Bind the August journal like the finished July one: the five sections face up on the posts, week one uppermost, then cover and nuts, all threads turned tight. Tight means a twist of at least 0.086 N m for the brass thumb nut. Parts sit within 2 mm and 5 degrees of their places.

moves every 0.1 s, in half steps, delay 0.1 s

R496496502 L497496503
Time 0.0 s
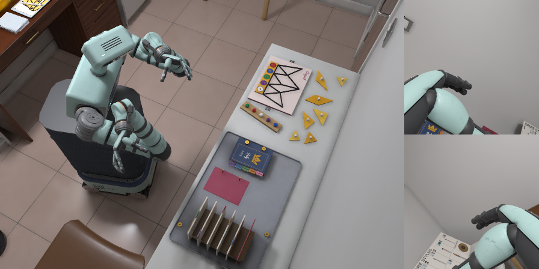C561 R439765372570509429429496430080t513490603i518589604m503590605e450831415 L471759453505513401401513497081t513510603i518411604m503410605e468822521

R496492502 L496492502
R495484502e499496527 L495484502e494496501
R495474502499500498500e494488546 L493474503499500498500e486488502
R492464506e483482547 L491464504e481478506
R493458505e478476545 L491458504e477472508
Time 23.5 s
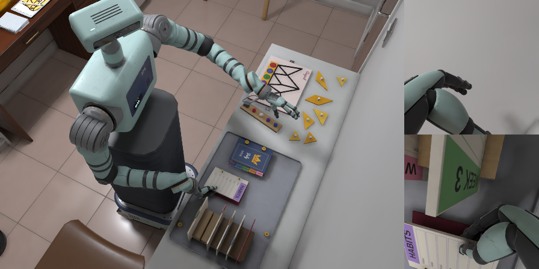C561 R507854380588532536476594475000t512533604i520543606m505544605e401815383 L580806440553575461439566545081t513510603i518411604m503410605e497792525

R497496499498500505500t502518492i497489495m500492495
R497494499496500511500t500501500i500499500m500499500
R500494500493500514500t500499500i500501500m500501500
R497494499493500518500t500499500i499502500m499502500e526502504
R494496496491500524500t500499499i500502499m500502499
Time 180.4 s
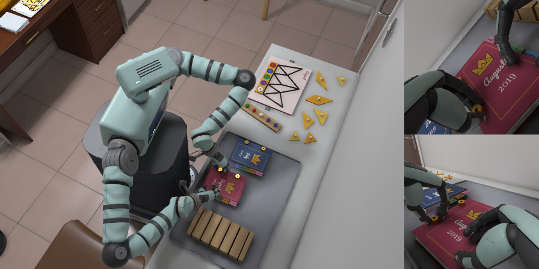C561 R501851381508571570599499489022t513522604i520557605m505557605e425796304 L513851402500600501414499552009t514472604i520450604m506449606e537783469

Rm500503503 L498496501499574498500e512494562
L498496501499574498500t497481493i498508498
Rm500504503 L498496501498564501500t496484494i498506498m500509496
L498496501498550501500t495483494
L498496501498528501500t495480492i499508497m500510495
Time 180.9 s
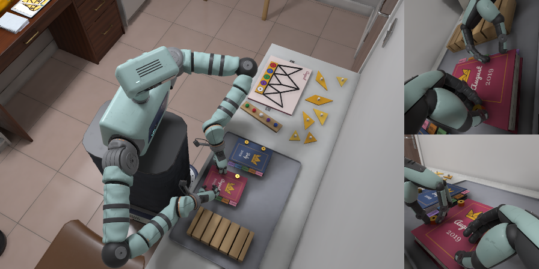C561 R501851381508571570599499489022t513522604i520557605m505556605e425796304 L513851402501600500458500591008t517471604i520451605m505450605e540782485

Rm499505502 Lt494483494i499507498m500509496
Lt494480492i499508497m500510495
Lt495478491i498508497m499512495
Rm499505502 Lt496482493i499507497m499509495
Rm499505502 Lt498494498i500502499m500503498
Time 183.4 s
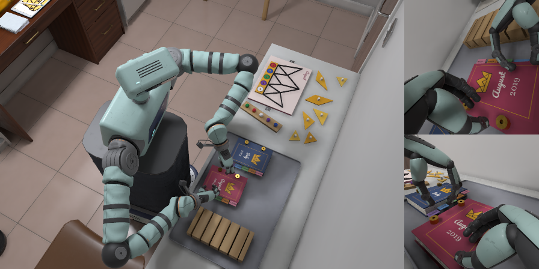C561 R501851381508571570599499489022t513522604i520557605m505557605e425796304 L519844399500600500442500581023t513479605i520444605m505442606e540775481

L521500493500464500500
L521500493500464500500
L521498493500464500500
L521498493500462500500
L520500491500462500500
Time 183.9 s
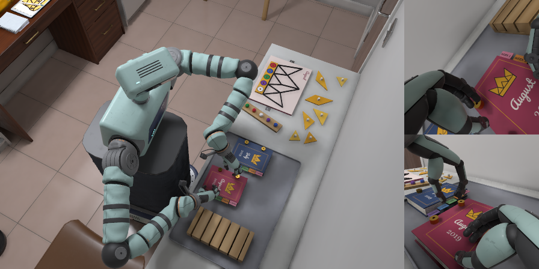C561 R501851381508571570599499489022t513522604i520557605m505557605e425796304 L525844397500600500417500556023t513479605i520444605m505442606e538775474

L522500490501464497500
L523502492501466497500
Rm499506501 L519504494500470500500
L515502495500476500500
L508500499500486500500
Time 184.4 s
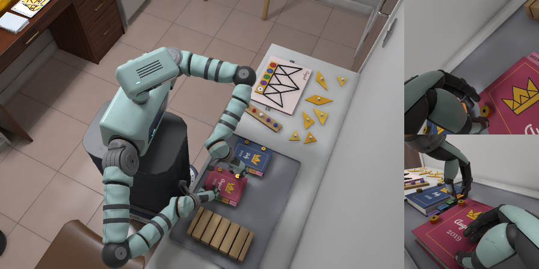C561 R501851381508571570599499489022t513522604i520557605m505558605e425796304 L531845394500600500404500527023t513479605i520444605m505442606e536774465

Rm499505502
hold
Rm499505503
Rm499504503 L501500502
L501506502
L500514500
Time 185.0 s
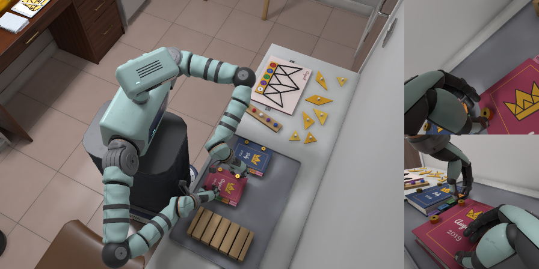C561 R501851381508571570599499489022t513522604i520557605m505558605e425796304 L532846394500600500403500523023t513479605i520444605m505442606e536774464

L500516500
L499514503
L499510503
L499506503
hold
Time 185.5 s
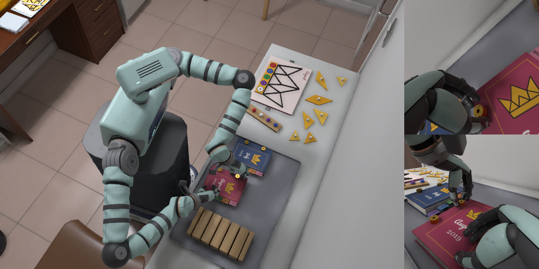C561 R501851381508571570599499489022t513522604i520557605m505557605e425796304 L532850394500600500403500523023t513479605i520444605m505442606e535777463

L500500500
hold
hold
L499496503497500499500t500496500i500502501m500504500
L497496503t500494500i500504501m500506500
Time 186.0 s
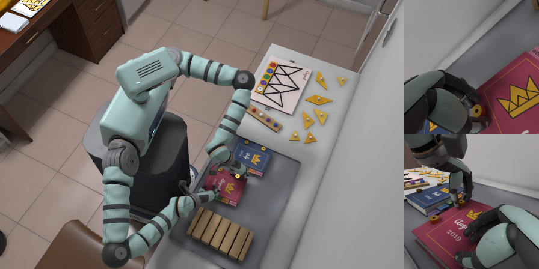C561 R501851381508571570599499489022t513522604i520557605m505557605e425796304 L532851394500600500403500523023t513479605i520444605m505442606e535778463

Li500505500
Rm498504503 L499496503500502500500t500495500i500507500m500506500
L501496502500520500500t500495500i500506500
L501498502500542500500t500496498i499502499m500503498e512504536
L499498503501570502500t501489496i499504498m500505497
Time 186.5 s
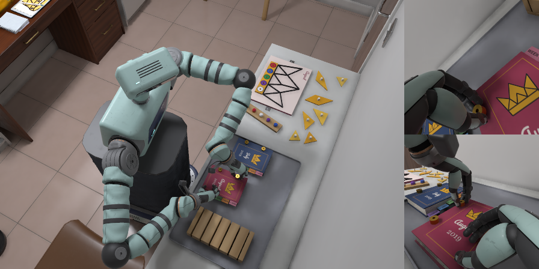C561 R501851381508571570599499489022t513522604i520557605m505557606e425796304 L532850394500600499406501534012t513474605i521450606m505449606e536778465

Rm499505502 L499498503501592502500t501482493i498507496m500508495
L499498503498602501500t501482493i498508497m500509496e514500572
L499498503498602501500t501482493i498508497m499510496
L499496503498590501500
L498496501498574501500e497454499
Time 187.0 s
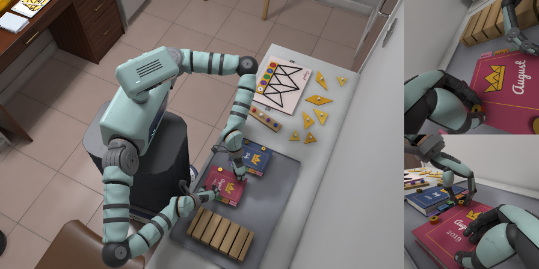C561 R501851381508571570599499489022t513522604i520557605m505557606e425796304 L531851394500600501457499590009t514471604i519450605m506449605e540777481

L500498500499566503500t500483494
L502496499500562500500e497484488
L502496499499560498500e506552515
L501496502500562500500
Rm500505501 L501496502500570500500
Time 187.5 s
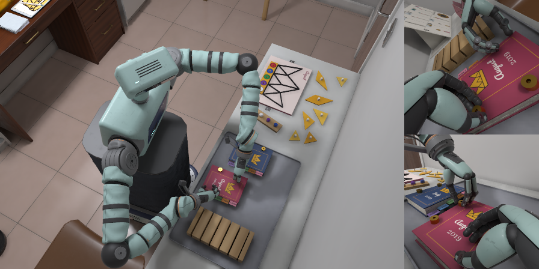C561 R501851381509571570599499489022t513522604i520557605m505558606e425796304 L531851394500600501519499598009t514472604i519451605m504450605e539774481

L500498500498586501500
L498498501499600503500
L498496501501606502500t498482493m501507496
L497496499500608500500e468540407
Rm499505503 L497496499500606500500e456540399
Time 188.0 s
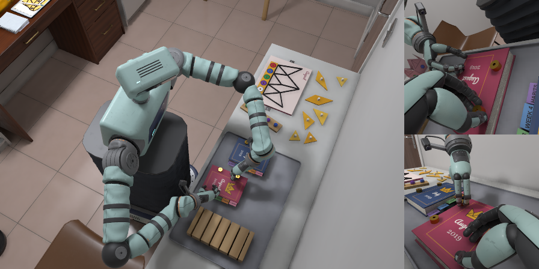C561 R501851381508571570599499489022t513522604i520557605m506557605e425796304 L532851394499600501585500553009t515472604i519451605m505450605e537791473

R499504503500500500500 L496496502500606500500e448530396
L495498502499608498500t497482493
L495498502501606497500
L495498502501606497500
L496498502501608497500
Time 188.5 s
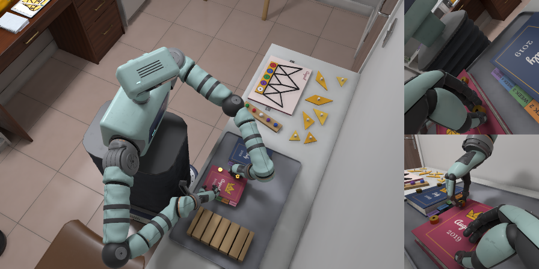C561 R502851381509571570599499489022t513522604i520557605m506556605e425796304 L532851394500600500586500449010t514473604i519451605m506450605e525795447

L496496502501608497500e469476459
Rm499507503 L496496502501606497500e488466477
L497496503502606499500e501466493
L495498504502606499500e512472508
L495498504500608500500t497481493i500507498m499508497
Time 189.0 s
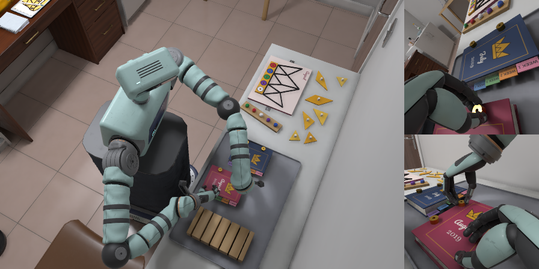C561 R501851381509570570599499489022t513522604i520557605m506557605e425796304 L532851394500600500503500400010t514472604i519451605m506450605e520788439

L497496503500600500500e526512534
L497496503499582498500
R499504503m499507503 L497498503499560498500
L499498503500532500500
hold
